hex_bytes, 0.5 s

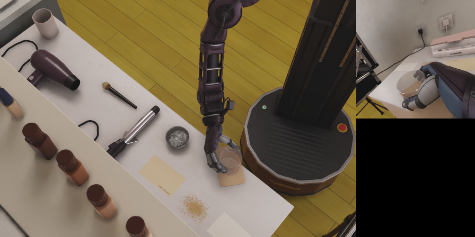R 118 1142 464, 66 51 -56, -64 -1 -77, 57, tips 13 5 105, 18 74 106, 3 75 106, -10 74 102, -23 71 92. Camera 1192, -3 88 47, 100 3 0

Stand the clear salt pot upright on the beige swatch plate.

8037F77EF8008008004F580872780D80988880080585880480182C80080080C800
